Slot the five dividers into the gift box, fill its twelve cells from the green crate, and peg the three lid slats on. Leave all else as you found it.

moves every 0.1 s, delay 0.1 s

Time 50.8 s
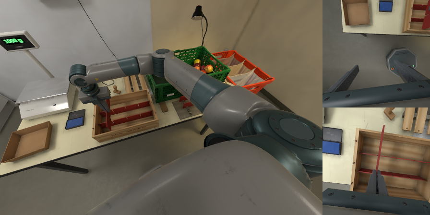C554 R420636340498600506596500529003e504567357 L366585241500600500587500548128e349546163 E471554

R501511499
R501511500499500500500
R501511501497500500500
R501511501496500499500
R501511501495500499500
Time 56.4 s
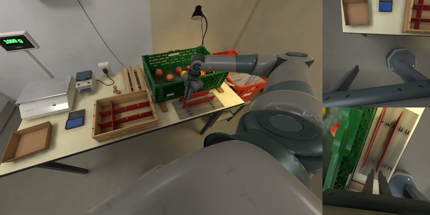C554 R549643373500600500551500414015e626561340 L366585241500600500587500548128e348546163 E471554

R555507512501517500500
R539509509501512499500
R523512505
R511509502
hold
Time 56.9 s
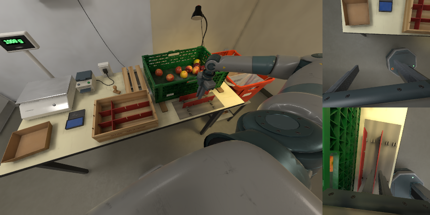C554 R569647378500600500531500405015e635557330 L366585241500600500587500548128e348546163 E471554

R502501499500500500500
hold
hold
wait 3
R498500499
hold
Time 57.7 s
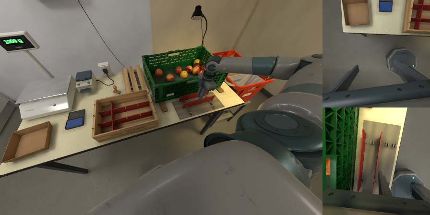C554 R570648378500600500530500405015e636557329 L366585241500600500587500548128e348546163 E471554

hold
hold
R500499499
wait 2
R501505499
R501511499
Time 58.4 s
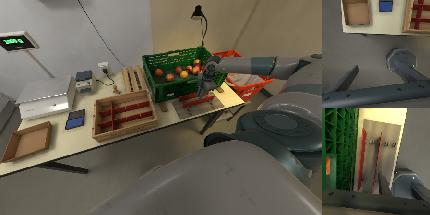C554 R569648378500600500530500405015e635557330 L366585241500600500587500548128e348546163 E471554

R501516499
R501517499
R501517499
R500517499
R500515500
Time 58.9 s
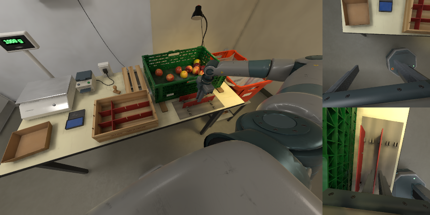C554 R570655378500600500530500405015e634559330 L366585241500600500587500548128e348546163 E471554

R500513500
hold
hold
hold
R500500499500500500485
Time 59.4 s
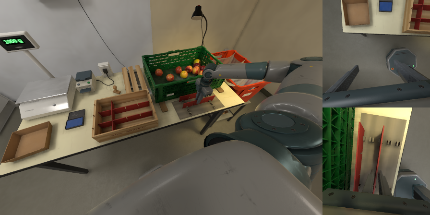C554 R570659378500600500530500405015e633560331 L366585241500600500587500548128e348546163 E471554

hold
hold
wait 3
R501490499
R501481499
R501469499
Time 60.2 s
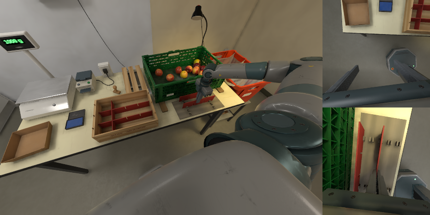C554 R569659378500600500531500405003e633560331 L366585241500600500587500549128e348546163 E471554

R499462499
R494455498500497500500
R486450496500495500500
R473449493500490500500e493493510
R460450490501486500500e485497518
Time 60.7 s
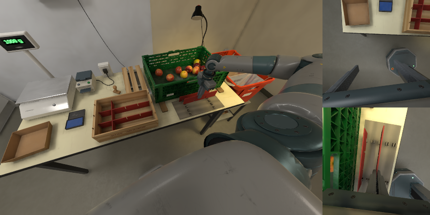C554 R568644378500600500533500405003e635557329 L366585241500600500587500548128e348546163 E471554

R452451488501483500500e480498524
R448452486501482500500e474498529
R448452486500482500500e469499532
R448452486500482500500e465498534
R449453487500481500500e461497535
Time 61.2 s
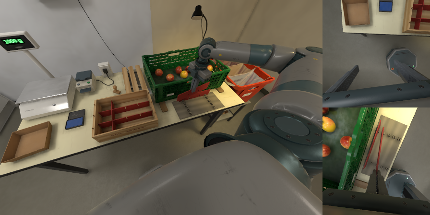C554 R550624373500600502553501415003e628555338 L366585241500600500587500548128e348546163 E471554

R448457486501481500500e459494535
R445468485501480500500
R440480485501479500500
R437490484500478500500
R435496484501478500500
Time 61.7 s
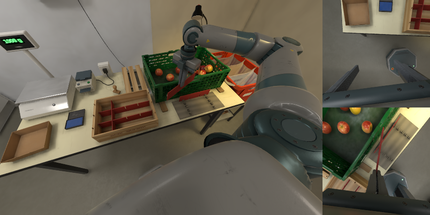C554 R527608368499600502574502432003e611553352 L366585241500600500587500548128e348546163 E471554

R434498483501478500500
R433499483501477500500
R433499482501476500500
R433500483501476500500
R433500482502476500500e428501516
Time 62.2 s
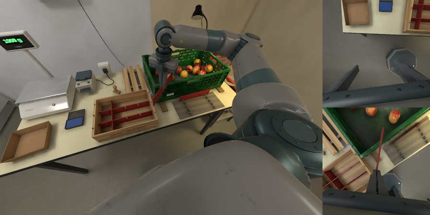C554 R501607361500600503591502459003e584555365 L366585241500600500587500548128e348546163 E471554

R432502483501477500500e428500512
R434508483502477500500e431502508
R436516483501478500500
R438524484501478500500
R439529484501478500500
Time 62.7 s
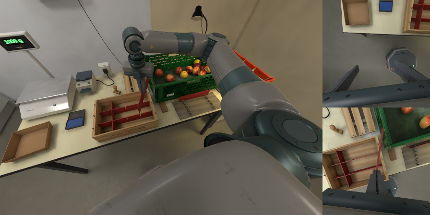C554 R473611355500600504600501491003e555557370 L366586241500600500587500549128e348546163 E471554

R440532485502479501500
R442533485502479501500
R449531487502481501500
R458529489501484500500
R473525493501490501500
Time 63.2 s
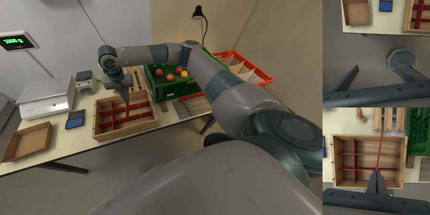C554 R449623348499600505598500521003e531563367 L366586241500600500587500548128e349546163 E471554

R486521496
R495513498
hold
hold
hold
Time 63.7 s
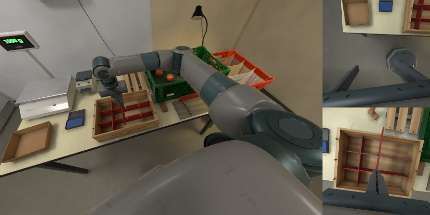C554 R441631347498600506596500529003e525567365 L366585241500600500587500548128e349546163 E471554

hold
hold
R502499500
R503499500
hold
hold
